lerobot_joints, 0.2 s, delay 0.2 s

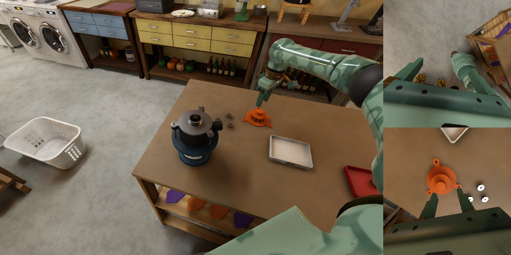R joints 82 58 -87 56 118 -95 7, 520 -529 117, 1 1 -100, -33 95 1, 46. L joints 131 71 -106 104 154 -132 81, 404 401 358, 0 0 -100, 0 -100 0, 110. Torso joints 389. Base. Head -23 48. Camera 122 -31 574, 61 -26 -74, -39 -92 0
{"right_j1.pos": 82.1, "right_j2.pos": 57.9, "right_j3.pos": -87.3, "right_j4.pos": 55.6, "right_j5.pos": 118.0, "right_j6.pos": -94.6, "right_j7.pos": 7.0, "right_grip.pos": 42, "left_j1.pos": 130.8, "left_j2.pos": 71.5, "left_j3.pos": -106.4, "left_j4.pos": 104.0, "left_j5.pos": 153.9, "left_j6.pos": -132.1, "left_j7.pos": 81.4, "left_grip.pos": 100, "t1.pos": 388.9, "forward.pos": 0.0, "left.pos": 0.0, "turn_left.pos": 0.0, "pan.pos": -22.9, "tilt.pos": 48.1}

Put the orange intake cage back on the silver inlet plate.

{"right_j1.pos": 78.9, "right_j2.pos": 54.5, "right_j3.pos": -87.0, "right_j4.pos": 46.3, "right_j5.pos": 116.7, "right_j6.pos": -90.1, "right_j7.pos": 7.9, "right_grip.pos": 42, "left_j1.pos": 130.8, "left_j2.pos": 71.5, "left_j3.pos": -106.5, "left_j4.pos": 104.0, "left_j5.pos": 153.9, "left_j6.pos": -132.1, "left_j7.pos": 81.4, "left_grip.pos": 100, "t1.pos": 388.9, "forward.pos": 0.0, "left.pos": -0.1, "turn_left.pos": 0.0, "pan.pos": -22.9, "tilt.pos": 48.1}
